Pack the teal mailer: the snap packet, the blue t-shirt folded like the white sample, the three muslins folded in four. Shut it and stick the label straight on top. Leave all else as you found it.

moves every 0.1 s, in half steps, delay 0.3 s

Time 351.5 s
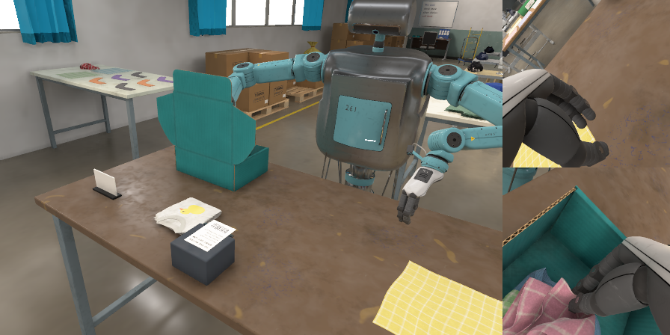C525 R489634562480597514580525445000t516539626i522551626m504549626e494565632 L610624450500600500572500570030t516476624i521430625m504431625e699569480

R503500498493500490500i500512498m500510500
R502500499493500490500i500506499m500504500
R503500498492500488500t500499500
R505500497490500485500
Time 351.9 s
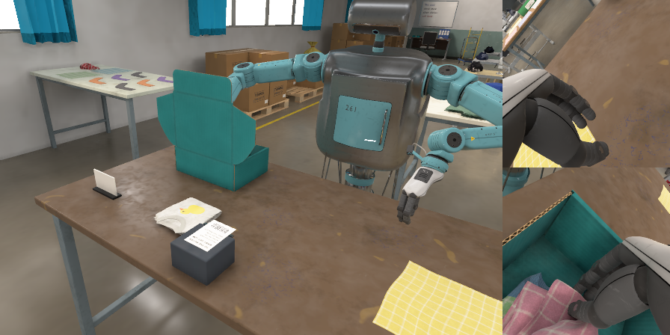C525 R491634561488599508581515443016t515531624i521561626m504563625e495565633 L610624450500600500572500570030t516476624i521430625m504431625e699569480

R508500494489500483500
R510500493488500482500
R512502492488500482500
R510502493488500482500e499502496
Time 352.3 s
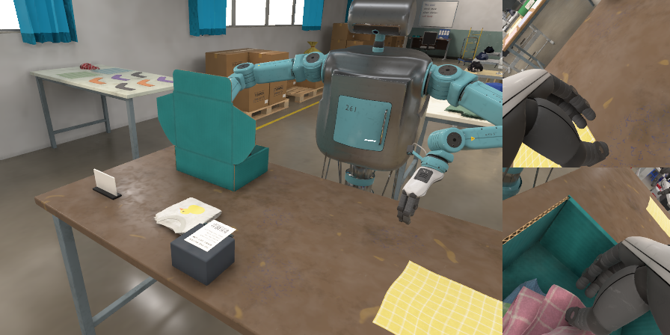C525 R492634560497600502582504442025t515527624i521567625m504567625e495565634 L610624450500600500572500570030t516476624i521430625m504431625e699569480

R508496494489500483500
R502476499492500491500
R495456503
R492444506
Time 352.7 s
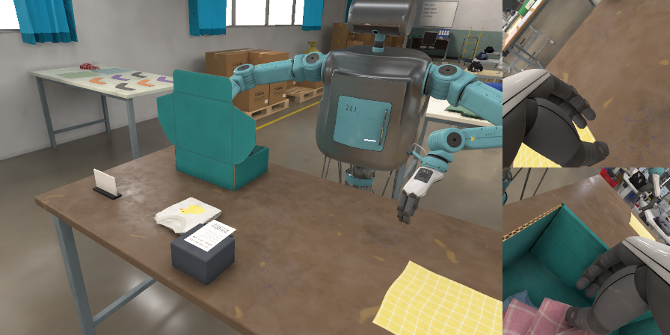C525 R494634559510599493581488443025t515527624i521567625m504567625e495567633 L610624450500600500572500570030t516476624i521430625m504431625e699569480

R488444508t500497500i500502500m500503500
R477448516504504502500
R462448523506508506500m500502500
R457450526508510509500
